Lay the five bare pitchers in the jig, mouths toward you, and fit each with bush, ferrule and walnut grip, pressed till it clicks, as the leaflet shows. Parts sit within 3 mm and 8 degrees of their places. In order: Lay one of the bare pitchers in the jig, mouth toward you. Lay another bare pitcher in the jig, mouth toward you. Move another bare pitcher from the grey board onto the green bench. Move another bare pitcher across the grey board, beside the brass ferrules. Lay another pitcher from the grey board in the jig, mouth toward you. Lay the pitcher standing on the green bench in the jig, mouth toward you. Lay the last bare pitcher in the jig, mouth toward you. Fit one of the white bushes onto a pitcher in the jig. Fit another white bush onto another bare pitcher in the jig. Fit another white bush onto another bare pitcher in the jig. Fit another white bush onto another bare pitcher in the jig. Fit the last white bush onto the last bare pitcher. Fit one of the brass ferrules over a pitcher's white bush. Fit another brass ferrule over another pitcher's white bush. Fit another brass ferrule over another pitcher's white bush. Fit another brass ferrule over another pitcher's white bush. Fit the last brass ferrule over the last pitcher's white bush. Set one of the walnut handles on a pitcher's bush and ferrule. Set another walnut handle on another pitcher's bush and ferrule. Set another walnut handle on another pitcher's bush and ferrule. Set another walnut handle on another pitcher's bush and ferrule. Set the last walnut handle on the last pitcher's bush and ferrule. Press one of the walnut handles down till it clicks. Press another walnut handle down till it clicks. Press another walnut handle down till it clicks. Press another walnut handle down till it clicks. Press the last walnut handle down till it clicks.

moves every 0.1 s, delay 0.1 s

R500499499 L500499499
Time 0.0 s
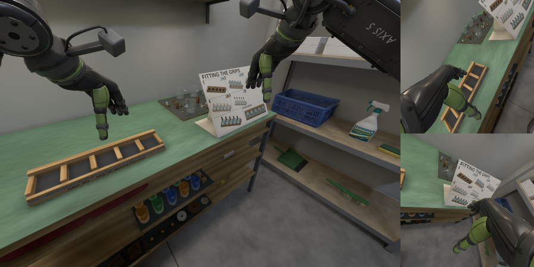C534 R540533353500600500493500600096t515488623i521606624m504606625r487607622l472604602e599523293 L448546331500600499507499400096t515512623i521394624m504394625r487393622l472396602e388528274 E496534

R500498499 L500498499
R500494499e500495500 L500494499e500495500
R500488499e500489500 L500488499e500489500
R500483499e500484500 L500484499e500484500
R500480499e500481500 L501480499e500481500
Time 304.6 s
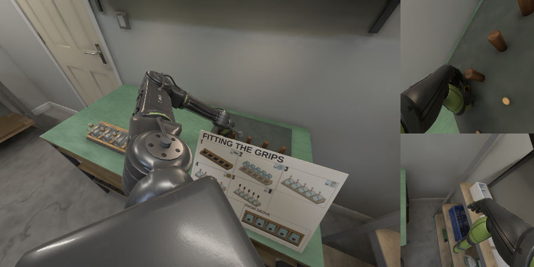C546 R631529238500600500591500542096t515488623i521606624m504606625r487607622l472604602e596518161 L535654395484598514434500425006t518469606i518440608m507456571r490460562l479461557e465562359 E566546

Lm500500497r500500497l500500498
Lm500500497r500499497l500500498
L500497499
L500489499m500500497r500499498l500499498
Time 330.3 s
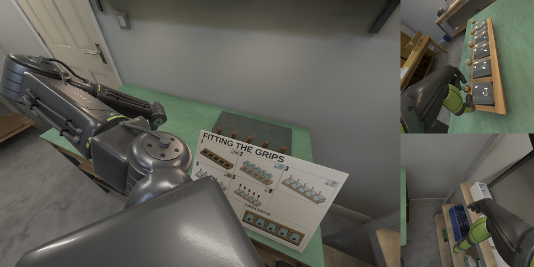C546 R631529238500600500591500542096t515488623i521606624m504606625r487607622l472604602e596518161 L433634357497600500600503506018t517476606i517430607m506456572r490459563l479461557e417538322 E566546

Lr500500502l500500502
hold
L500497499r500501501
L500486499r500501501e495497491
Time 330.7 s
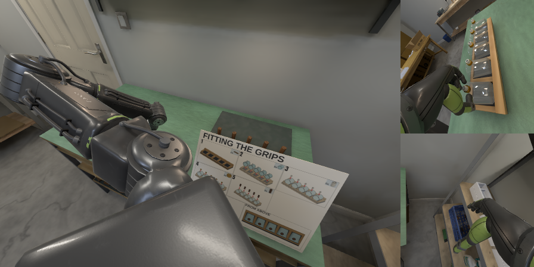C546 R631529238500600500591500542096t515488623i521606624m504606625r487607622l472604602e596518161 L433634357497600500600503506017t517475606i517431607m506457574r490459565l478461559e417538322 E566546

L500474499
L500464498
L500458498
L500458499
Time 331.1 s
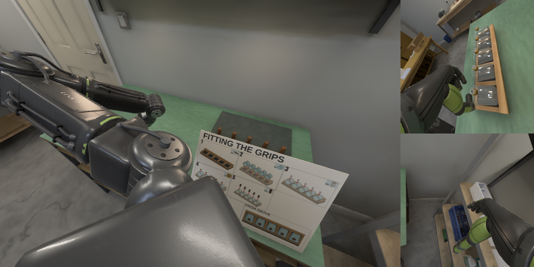C546 R631529238500600500591500542096t515488623i521606624m504606625r487607622l472604602e597518161 L433620357497600500600503506016t517475606i517431607m506457574r490460566l478461559e415532314 E566546

L500463499e495490482
L500472499e497493487
L500481499
L500490500
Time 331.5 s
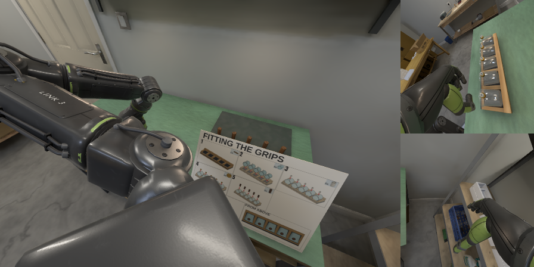C546 R631529238500600500591500542096t515488623i521606624m504606625r487607622l472604602e597518161 L433607357497600500600503506016t517475606i517431607m506457574r490460566l478461559e414528309 E566546

hold
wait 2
Lt500501501i500499502m500500501
Lt501506509i500491511m499499512
Lt501519516i501478517m498485535
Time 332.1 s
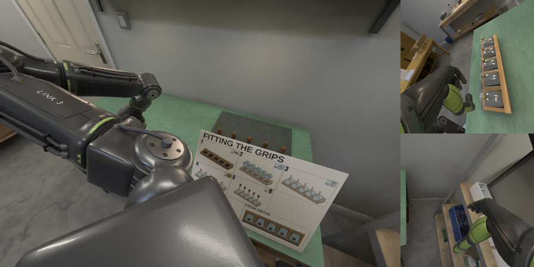C546 R631529238500600500591500542096t515488623i521606624m504606625r487607622l472604602e597518161 L433606358497600500600503506017t517476607i517430609m506457575r490460566l478461559e414528309 E566546

Lt500529515i504469513m499463546
Lt500529507i505477505m501443536
Lt498519501i506490500m502453516
Lt498508499i504495499m501472502
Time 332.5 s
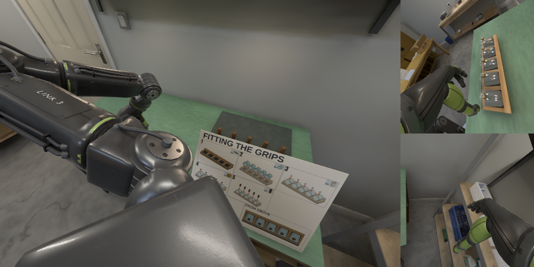C546 R631529238500600500591500542096t515488623i521606624m504606625r487607622l472604602e597518161 L433606358497600500600503506088t517507624i521398625m505411626r490460566l478461559e414528309 E566546

Lt498503499
hold
Lm500499500
hold
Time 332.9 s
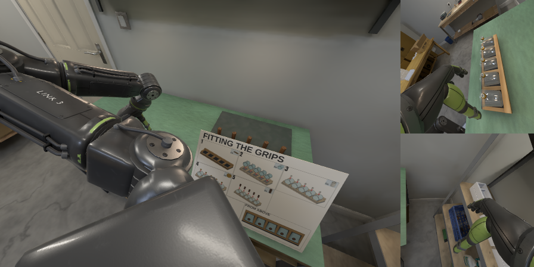C546 R631529238500600500591500542096t515488623i521606624m504606625r487607622l472604602e597518161 L433606358497600500600503506096t515512623i524394624m506394625r490460566l478461559e414528309 E566546

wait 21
L502499499t500498501i500502501m500501500
L509500502500504500500t500482502i500516501m500512500
L519501506500509500500
L531503511500515500500t500487500i500511500m500512500
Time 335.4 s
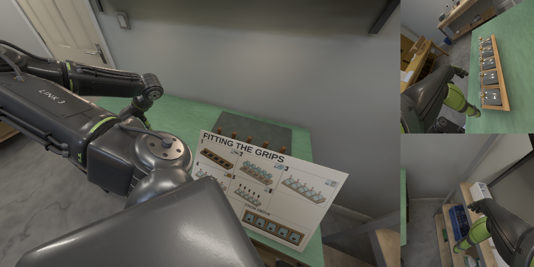C546 R631529238500600500591500542096t515488623i521606624m504606625r487607622l472604602e597518161 L437607359497600500600503500078t515498625i524408626m506403625r490460566l478461559e415528312 E566546

L541504515500520500500t500491499i500511500m500512500
L549505518500523499500t500487500i500512500m500512500e514512533
L555505519500526499500t500485500i500511500m500512500e517515536
L557505519500528500500t500489500i500511500m500512500e522516538
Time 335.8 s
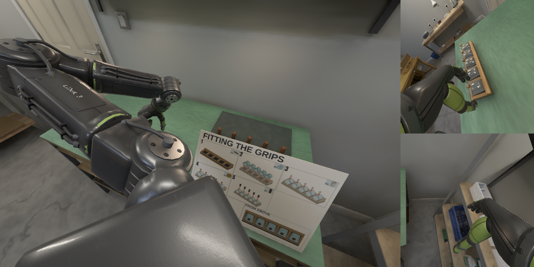C546 R631529238500600500591500542096t515488623i521606624m504606625r487607622l472604602e596518161 L458610367498600500594502465050t515484625i524421625m506418625r490460566l478461559e421533326 E566546

L557506518500527500500t500498500i500505500m500511500
L557506517501527499500t500498500i500505500m500505500
L558505516501527499500t500500499m500500499
L557505514500527499500t500494499i499505499m500501499r500500499l501500499
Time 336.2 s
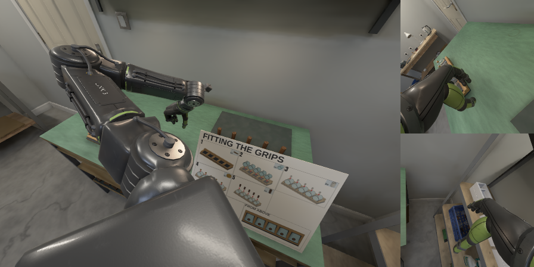C546 R631529238500600499591500542096t515488623i521606624m504606625r487607622l472604602e596518161 L483613375498600500572502430037t515479624i524428626m506426625r490460566l478461559e433540341 E566546

L557505513500527499500t500499500i500501500m500502500r500500501l501500500
L558505511500527499500t500496500i500502500m500504500r500500499l500500499
L558505510500528499500t500502500i500498500m500499500r500500501l500500501
L558505509501528499500t500501500m500499500
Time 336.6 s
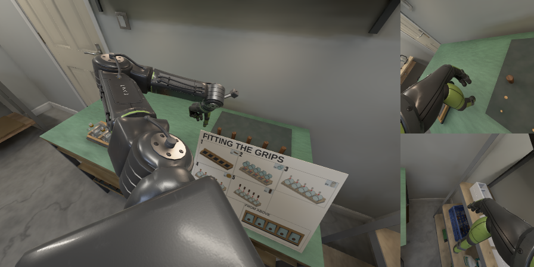C546 R631529238500600499591500542096t515488623i521606624m504606625r487607622l472604602e596518161 L509616381499600500537500407032t515476624i524430625m506429625r490460565l479461559e445548351 E566546

L558505508501527499500i500498500
L556505507500526499500
L552506506500524499500
L544511504501521499500
